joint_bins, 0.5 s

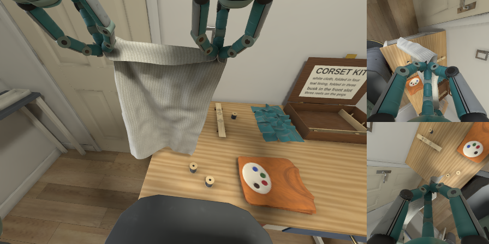R joints 145 17 -83 103 -107 120 48, 372 -20 489, 53 0 -85, -85 -1 -53, 0, tips 0 -4 147, 10 7 147, -6 4 147. L joints 136 42 -71 114 -125 144 41, 373 196 488, 53 0 -85, 79 34 50, 2, tips 0 7 147, 8 -7 146, -8 -5 147. Torso joints 313. Base. Camera 107 10 553, 73 8 -68, 11 -99 0

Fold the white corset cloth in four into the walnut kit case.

128 128 128 128 128 128 128 24 128 128 128 128 128 128 128 128 128 128 128 128 128 128 128 128 17 128 128 128 128 128 128 128 128 128 128 128 128 128
